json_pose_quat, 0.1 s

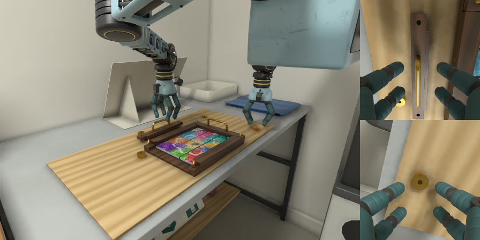R 248 -287 43, 0 0 -100, 94 35 0, 37, tips 19 -27 130, 19 26 131, -19 26 131, -19 -26 131. L 490 -22 79, 0 0 -100, -100 0 0, 40, tips 18 28 131, 19 -28 131, -19 -28 131, -19 28 131. Base. Camera -76 490 332, 65 -68 -34, -72 -69 -1
{"right": {"position": [0.248, -0.287, 0.043], "rotation": [0.002, -0.572, -0.820, 0.001], "gripper": 0.037, "thumb": [0.019, -0.027, 0.130], "index": [0.019, 0.026, 0.131], "middle": [-0.019, 0.026, 0.131], "ring": [-0.019, -0.026, 0.131]}, "left": {"position": [0.490, -0.022, 0.079], "rotation": [0.001, -0.707, 0.707, -0.001], "gripper": 0.040, "thumb": [0.018, 0.028, 0.131], "index": [0.019, -0.028, 0.131], "middle": [-0.019, -0.028, 0.131], "ring": [-0.019, 0.028, 0.131]}, "base": [0.000, 0.000, 0.000]}

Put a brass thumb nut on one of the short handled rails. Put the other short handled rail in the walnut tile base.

{"right": {"position": [0.249, -0.287, 0.029], "rotation": [0.001, -0.572, -0.820, 0.000], "gripper": 0.025, "thumb": [0.019, -0.019, 0.130], "index": [0.019, 0.018, 0.131], "middle": [-0.019, 0.017, 0.131], "ring": [-0.019, -0.018, 0.131]}, "left": {"position": [0.490, -0.002, 0.052], "rotation": [0.000, -0.707, 0.707, 0.000], "middle": [-0.019, -0.029, 0.131]}}
